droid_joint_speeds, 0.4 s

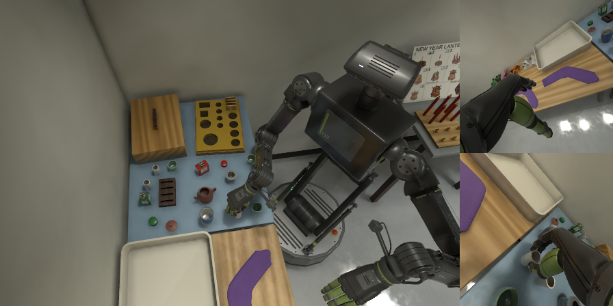R joints 20 12 -37 110 -7 -94 49, 464 -96 72, 1 0 -100, 98 -21 1, 23, tips 15 26 124, 24 64 126, 6 64 125, -10 41 58, -21 40 53. L joints 47 69 -16 117 78 -91 18, 436 338 343, -1 1 -100, -96 29 1, 96, tips 15 12 123, 21 -106 124, 4 -106 125, -13 -107 122, -28 -104 102. Torso joints 461. Base. Camera 773 257 1236, -33 -43 -84, -80 60 0

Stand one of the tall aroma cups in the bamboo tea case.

[0.06, 0.25, 0.39, 0.49, 0.27, -0.49, -0.12, 0.93, 0.002, 0.005, -0.002, 0.001, -0.003, -0.002, 0.000, -0.003, -0.002, 0.000, 0.002, -0.004, -0.001, 0.002, -0.003, 0.00, 0.00, 0.00, 0.00, 0.00, 0.00, 0.00, 0.00, 0.000, 0.000, 0.000, 0.000, 0.000, 0.000, 0.000, 0.000, 0.000, 0.000, 0.000, 0.000, 0.000, 0.000, 0.000, 0.001, 0.000, 0.000, 0.000]
